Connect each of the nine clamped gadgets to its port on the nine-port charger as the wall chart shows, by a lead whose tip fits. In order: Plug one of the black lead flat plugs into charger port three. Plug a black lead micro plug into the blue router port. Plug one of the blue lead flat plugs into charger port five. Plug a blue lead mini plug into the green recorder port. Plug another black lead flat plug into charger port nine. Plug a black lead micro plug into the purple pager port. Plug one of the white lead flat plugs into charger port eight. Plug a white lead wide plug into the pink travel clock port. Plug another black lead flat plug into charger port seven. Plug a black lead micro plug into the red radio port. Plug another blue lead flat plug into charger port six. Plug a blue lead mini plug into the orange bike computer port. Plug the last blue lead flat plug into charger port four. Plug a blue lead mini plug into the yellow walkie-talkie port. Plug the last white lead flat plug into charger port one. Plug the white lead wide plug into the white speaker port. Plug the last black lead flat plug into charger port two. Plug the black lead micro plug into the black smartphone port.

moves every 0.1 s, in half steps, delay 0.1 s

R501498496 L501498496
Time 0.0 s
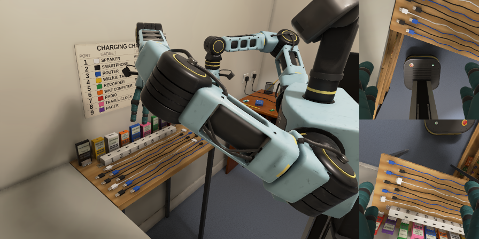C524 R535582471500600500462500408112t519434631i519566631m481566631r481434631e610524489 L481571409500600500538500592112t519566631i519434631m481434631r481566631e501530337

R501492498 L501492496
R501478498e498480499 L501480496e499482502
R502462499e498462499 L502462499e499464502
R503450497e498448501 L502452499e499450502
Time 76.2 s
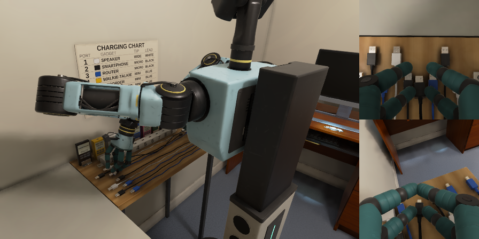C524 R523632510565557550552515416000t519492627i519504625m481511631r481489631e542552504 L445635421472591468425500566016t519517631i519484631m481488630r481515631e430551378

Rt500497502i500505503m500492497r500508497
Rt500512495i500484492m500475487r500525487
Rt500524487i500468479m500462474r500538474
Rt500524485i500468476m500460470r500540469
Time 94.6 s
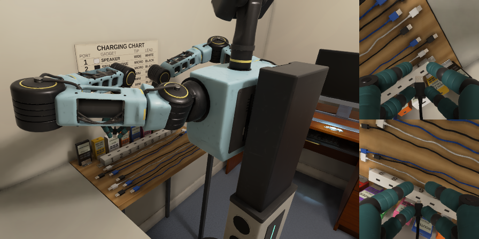C524 R483608473501597525458523412013t519486631i519515631m481510630r481487631e543534501 L446600430481598507406484471016t519517631i519484631m481488630r481515631e434546354

R430502511498526541500 L497460524522466502500
R432502526498526541500 L495460524522466502500
R437506538499526539500 L495460524522466502500
R439512547500524537500 L495462524522466502500
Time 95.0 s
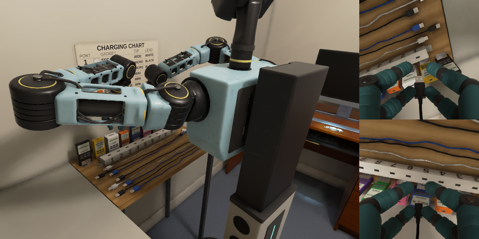C524 R470608476482595526441511420013t519486631i519515631m481510630r481487631e542535501 L445594435477596516414488450016t519517631i519484631m481488630r481515631e434544353

R436526554500518527500 L497462524522466502500e501484504
R437542559 L497464526522466502500
R450550550e480538490 L497464526523466500500
R467550534501500504500e482534491 L495466526523468500500
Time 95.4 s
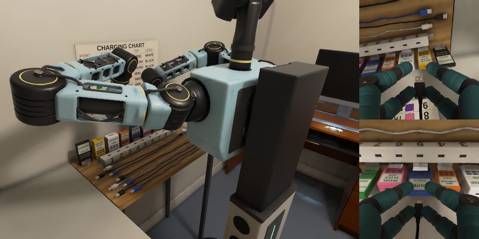C524 R460613484474593528433504426013t519486631i519515631m481510630r481487631e541539501 L444588439473594522425494434016t519517631i519484631m481488630r481515631e434542354

R484534518e491520495 L497474518516478501500
hold
hold
hold
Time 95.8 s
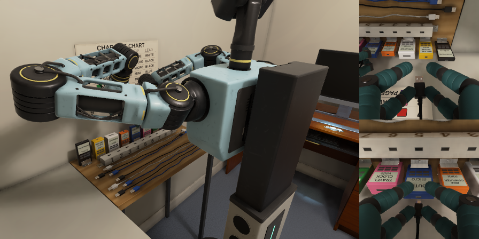C524 R457618487473592528433503425013t519486631i519515631m481510630r481487631e539543500 L443584442470591527433500425016t519517631i519484631m481488630r481515631e434541355

hold
R501508502502500499500
R499514504
R498516506502502499500
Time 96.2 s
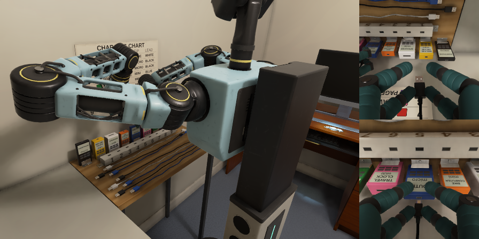C524 R457619488473592528433504425013t519486631i519515631m481510630r481487631e539543500 L443584442470591527433500425016t519517631i519484631m481488630r481515631e434541355

R496512505
R496508505
R496506505
R499506502
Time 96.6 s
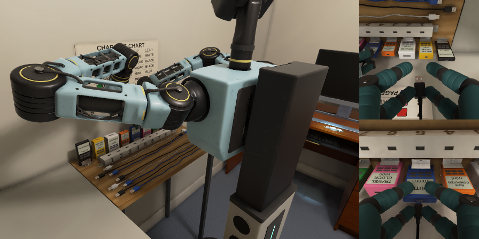C524 R455622489474592529433505426013t519486631i519515631m481510630r481487631e537545499 L443584442470591527433500426016t519517631i519484631m481488630r481515631e434541355

R502508501
hold
R501504502
R499504504
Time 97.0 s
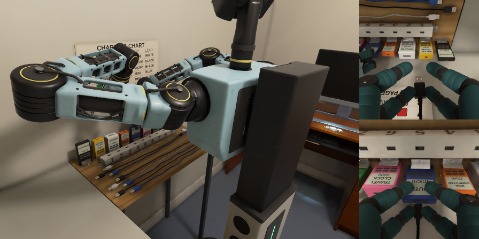C524 R455622489474592529433504426013t519486631i519515631m481510630r481487631e537546499 L443584442470591527433500426016t519517631i519484631m481488630r481515631e434541355

R498504506500500500500
hold
hold
hold
